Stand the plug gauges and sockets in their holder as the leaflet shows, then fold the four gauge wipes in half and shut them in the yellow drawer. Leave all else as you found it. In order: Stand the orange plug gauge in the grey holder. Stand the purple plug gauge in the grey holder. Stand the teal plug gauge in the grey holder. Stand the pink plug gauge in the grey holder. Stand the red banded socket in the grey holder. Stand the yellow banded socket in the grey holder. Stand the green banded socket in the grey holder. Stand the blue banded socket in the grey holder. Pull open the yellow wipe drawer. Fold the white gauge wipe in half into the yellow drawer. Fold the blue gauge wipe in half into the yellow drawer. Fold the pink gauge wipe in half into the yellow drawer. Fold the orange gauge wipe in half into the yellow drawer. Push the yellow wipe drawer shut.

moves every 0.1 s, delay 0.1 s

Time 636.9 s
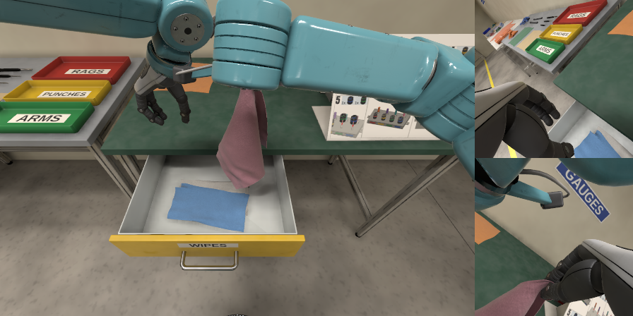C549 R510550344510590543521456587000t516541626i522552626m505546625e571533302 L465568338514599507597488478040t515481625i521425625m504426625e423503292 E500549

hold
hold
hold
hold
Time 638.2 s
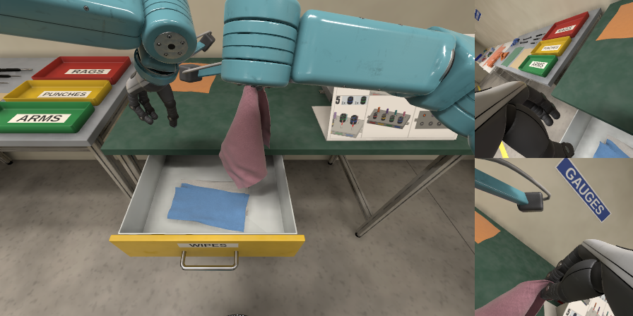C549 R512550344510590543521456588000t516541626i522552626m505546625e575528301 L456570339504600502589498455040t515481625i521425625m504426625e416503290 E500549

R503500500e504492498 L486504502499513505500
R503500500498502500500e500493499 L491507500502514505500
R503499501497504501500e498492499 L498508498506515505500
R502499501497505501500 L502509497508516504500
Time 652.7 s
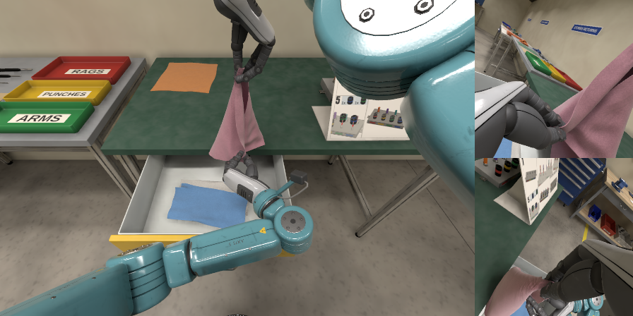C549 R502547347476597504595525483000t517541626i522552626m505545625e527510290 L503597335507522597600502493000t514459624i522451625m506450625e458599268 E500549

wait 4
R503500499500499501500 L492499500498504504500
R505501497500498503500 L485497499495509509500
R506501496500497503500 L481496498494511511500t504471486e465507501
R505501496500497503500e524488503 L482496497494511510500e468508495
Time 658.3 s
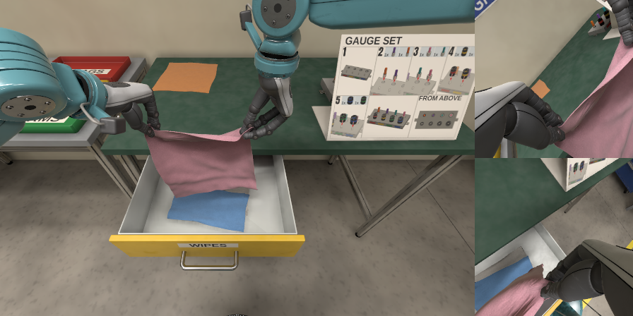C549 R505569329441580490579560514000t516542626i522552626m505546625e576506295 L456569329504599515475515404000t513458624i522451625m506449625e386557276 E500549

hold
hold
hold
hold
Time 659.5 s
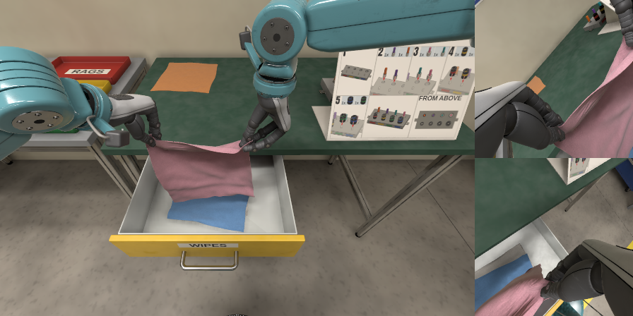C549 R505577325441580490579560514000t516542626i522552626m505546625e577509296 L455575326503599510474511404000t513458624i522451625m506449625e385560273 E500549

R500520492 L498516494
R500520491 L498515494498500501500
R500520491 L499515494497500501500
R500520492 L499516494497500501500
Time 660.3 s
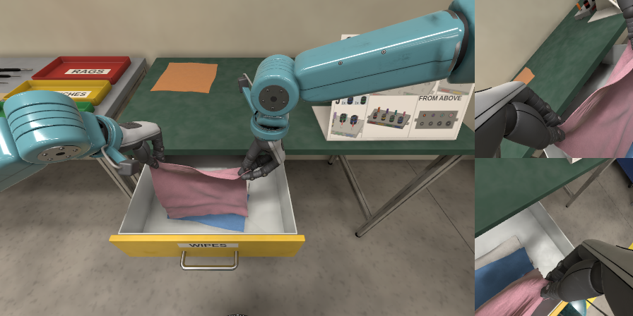C549 R505593320440580490578560514000t516542626i522552626m505546625e576515298 L455588322501600505474505404000t513458624i522451625m506449625e383564269 E500549

R501513505 L499513504501500500500
R501513508501500500500 L499512508
R501512510 L499513509501500500500
R501512511501500500500 L499512510502500500500
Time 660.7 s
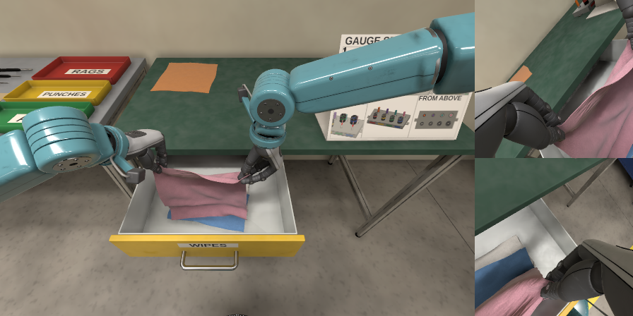C549 R505599322440580490578561514000t516542626i522552626m505546625e575519299 L455594324501600505474505404000t513458624i522451625m506449625e383566268 E500549

R501512513502500500500e495504502 L499512512503500500500
R501512515e495504502 L500513514503500500500
R501513516502500499500e495509503 L499513515503500500500
R502514516503500499500e496511503 L500513515503500500500
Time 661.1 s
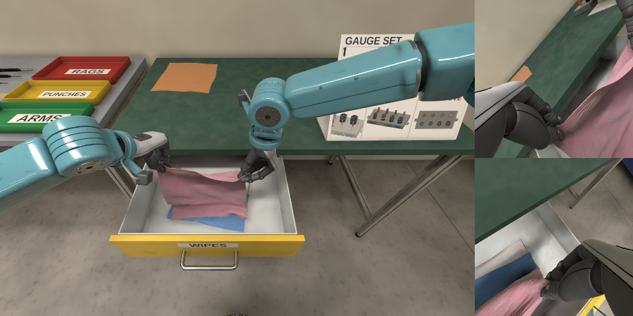C549 R505604327440580492578560516000t516542626i522552626m505546625e573522301 L455599329501600509474509404000t513458624i522451625m506449625e384569267 E500549

R501513516503500500500e494509503 L500513514503500500500
R501512516503500500500 L499513514503500500500
R501512516 L499514514503500500500
R501511515503500500500 L499513514504500500500
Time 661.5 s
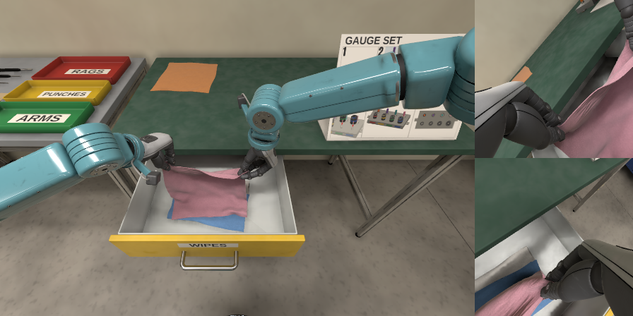C549 R505609333440580494578559518000t516542626i522552626m505546625e571525302 L455604335501599512474512404000t513458624i522451625m506449625e386571267 E500549

R501511514503500500500e499514502 L500513513504500500500
R501511515503500500500e500518502 L499513514504500500500
R502512515503500500500 L499513514503500500500
R501511515503500500500 L500513513503500500500
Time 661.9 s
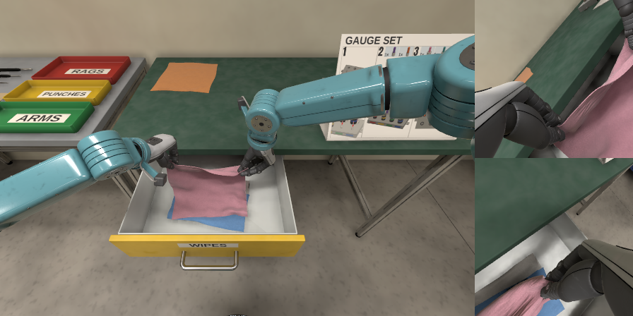C549 R505614339440580497578559520000t516542626i522552626m505545625e570532302 L454610340501599517474517405000t513458624i522451625m506449625e388574267 E500549

R501511514503500500500 L500513513504500500500
R501511513 L499513513
R501511508 L499514507
R501512502e498512501 L500515500500500500500
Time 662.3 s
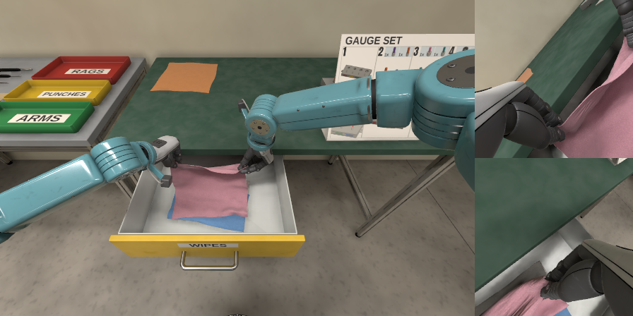C549 R505619345440580499578559522000t516542626i522552626m505545625e568536303 L455616346501598520474520405000t513458624i522451625m506449625e390577267 E500549

R501512499499500500500e501514500 L500515496499500500500
R501511497e502514500 L499515494498500500500
R501511494498501500500 L499514491497500500500
R500511489497500500500 L499513488496500500500
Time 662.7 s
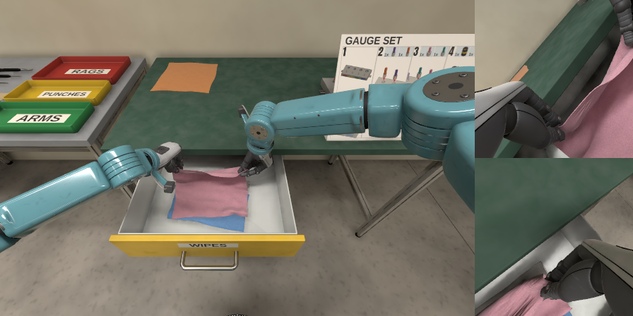C549 R505624344440580498578559521000t516542626i522552626m505545625e568541303 L455622343501598518474518405000t513458624i522451625m506449625e390579265 E500549

R500510487497500500500 L500512487496500500500
R501510487497500500500 L500513486496500500500
R501510487497500500500 L500513487496500500500
R501509488497500500500 L499512487496500500500
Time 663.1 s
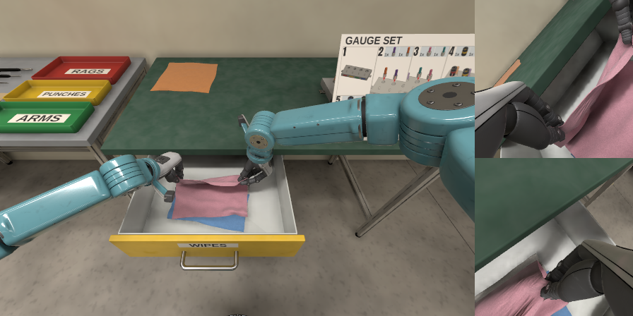C549 R505628339440580495578560518000t516542626i522552626m505545625e569543303 L455627338501599513474513404000t513458624i522451625m506449625e389580263 E500549

R501506492 L499507492
R500502497499500499500
L500500500
hold
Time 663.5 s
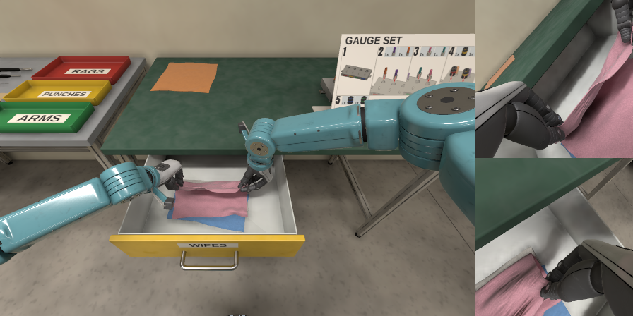C549 R505630336441580493579560517000t516542626i522552626m505545625e569544303 L454630335501599510474510404000t513458624i522451625m506449625e389581262 E500549

R501500500
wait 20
R500501500 L499501499
R500505496499500500500 L499505496499500500500
R500509491498500500500 L499510492498500500500
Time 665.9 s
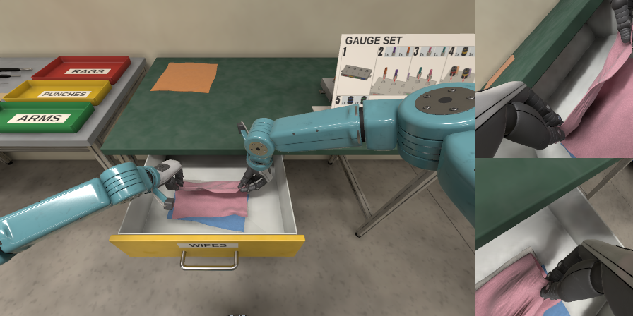C549 R505631335441580493579560516000t516542626i522552626m505545625e569545302 L454631334501600510474510404000t513458624i522451625m506449625e389581262 E500549

R500510489498500500500 L499512490497500500500
R500511489498500500500 L499512490e498500497
R500511488 L499512490498500500500
R500511488498500500500e504513497 L499512490498500500500
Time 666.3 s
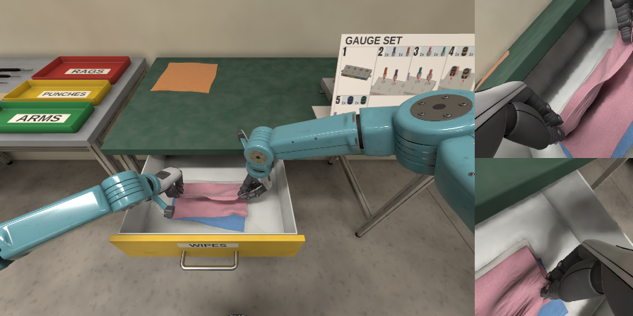C549 R504636330441580490579560515000t516542626i522552626m505545625e569547302 L454636330502600506474506404000t513458624i522451625m506449625e388581260 E500549

R500510491e504513497 L499511492498500500500
R499510493 L499510493498500501500
R499509494 L499510494
R499508493 L499509494498500500500
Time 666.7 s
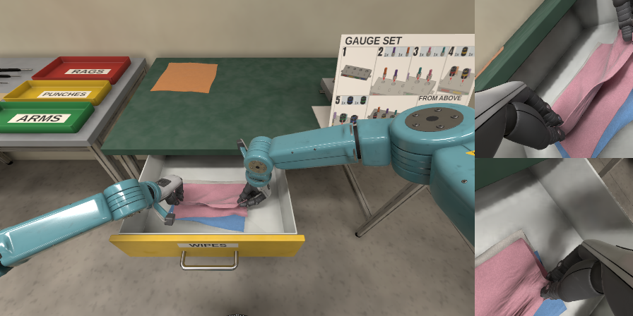C549 R504640327441580489579560514000t516542626i522552626m505545625e570552301 L454640327501600504475504403000t513458624i522451625m506449625e388583259 E500549

R500508493 L499509494
R500508494t502533485 L499509495
R501505497t501524490i497484493m500497497 L500506496499500500500t504481491i498512494m499505496
Rt500512496i498491497m499501499 Lt503492497i499504498m499501498
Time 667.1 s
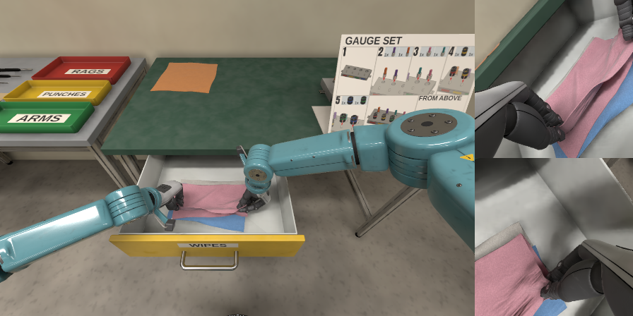C549 R504643325441580489578560514000t516542626i520553626m505545625e570554301 L454644325501600502475502403000t513458624i522451625m506449625e388584257 E500549

R503500500t499496499i501503499m499510501 L500499498t502507500i499491500m499493500
R503499500t499501499i504498499m500506501 L500499498t502504501i499495500m499497500
R503499500t497496498i502503498m500511501 L500499498t502510501i498490500m499492501
R502499500t498499498i501500498m500503500 L500500498t501505500i499496500m500497500
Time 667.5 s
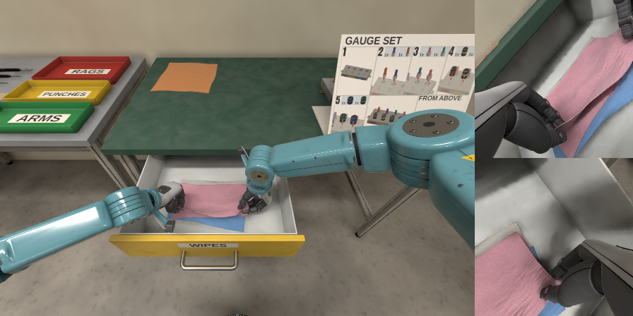C549 R505643325441580490579560514000t516540625i521555626m504554625e571553301 L454643324501600502475502403005t515463624i521443625m504443625e388583257 E500549

R502499500t499493498i501507498m500507500 L500500498t500508500i500492500m500493500
R503499500t500489500i500511500m500509500 L500500498t500510500i500490500m500490500
R506499500t500487501i500513501m500513500 L499499498
R508499500m500509500 L497498497
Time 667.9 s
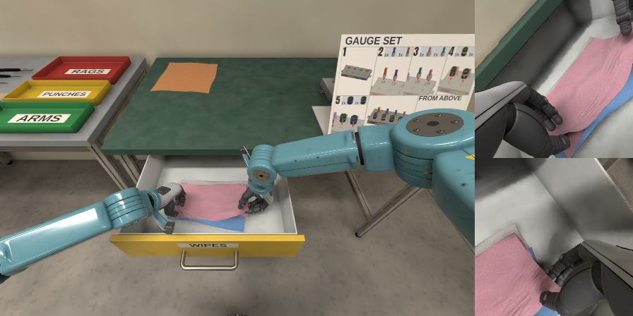C549 R507643325441580489579560514021t515529624i522565625m504564625e572553301 L453643323501600502475502403026t515473624i521433625m504433625e388583257 E500549

R510499500 L496497497
R510499500 L495497497
R511499500 L495498497
R510498500 L496497497
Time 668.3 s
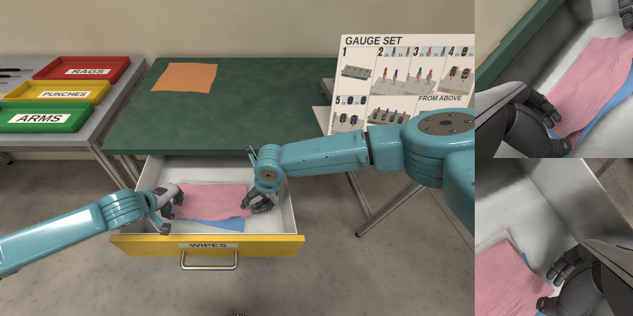C549 R511642324441580489579560514029t515525624i522569625m504569625e576552300 L452642322501600502475502403030t515475624i521431625m504431625e386582255 E500549

R510492500 L496491499
R509487500 L495485500
R508484500e510486500 L494482501
R507485500 L495483501
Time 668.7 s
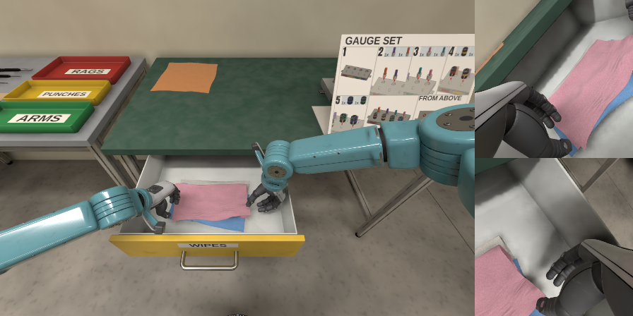C549 R515637324441580490579560514030t515525624i522569625m504569625e580548300 L450637321501600502475502403030t515475624i521431625m504431625e383579255 E500549

R505490500 L496490501
L499496501
hold
hold
hold
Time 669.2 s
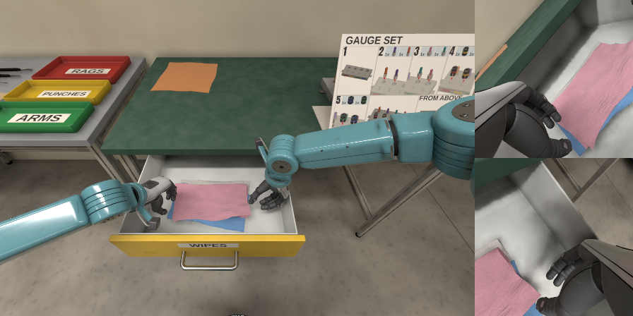C549 R516635324441580489579560514030t515525624i522569625m504569625e582546300 L449634322501600502475502403030t515475624i521431625m504431625e382577255 E500549

R499494501501500498500 L500492502
R496488500501500496500 L501485504
R493484500501500496500 L500481505500499501500
R493484500501499496500t500497500i499503500m500503500 L500481505t500503500i500498500m500498500
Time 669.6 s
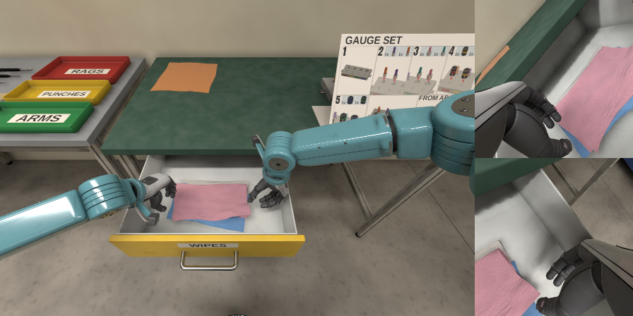C549 R514631324444582490581557515030t515525624i522569625m504569625e579544301 L449629323501600502475502403030t515475624i521431625m504431625e382576257 E500549

R497482500502494494500t500495500i499505500m500505500 L500479509500498500500t500505500i500495500m500495500
R501480500503489492500 L500478514500497500500t500505500
R502478500503486492500 L501477517e504492514
R502478500504486492500m500501500 L501477517500498500500e505492515
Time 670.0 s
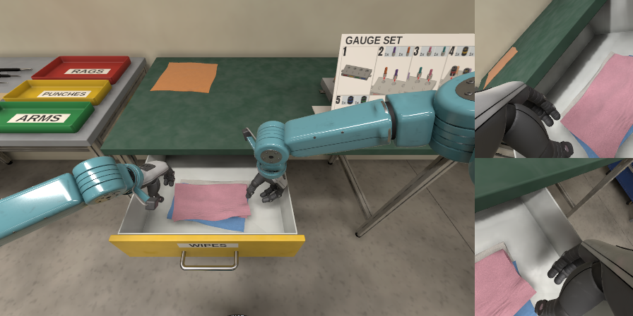C549 R514623324454588487583548528039t514520624i521574625m504574625e576537302 L449620328501600502478502402039t515480624i521426625m504426626e383574261 E500549

R503478500504486491500 L501477517500497500500e505493514
R503479500504486491500 L501477517500497500500
R503478500503485492500 L501477517500498500500
R503479499503486492500e493479499 L500478517500498500500
